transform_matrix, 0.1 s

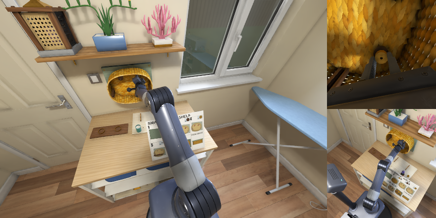R 874 127 392, 100 0 0, 0 48 88, 29. Base. Head -14 43. Camera 23 133 810, 71 -18 -68, -25 -97 0
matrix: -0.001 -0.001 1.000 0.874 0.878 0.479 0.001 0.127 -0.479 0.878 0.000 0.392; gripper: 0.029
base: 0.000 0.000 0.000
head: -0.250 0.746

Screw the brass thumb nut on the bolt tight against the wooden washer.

matrix: 0.000 -0.004 1.000 0.874 0.878 0.478 0.002 0.127 -0.478 0.878 0.003 0.394; gripper: 0.000
head: -0.252 0.746
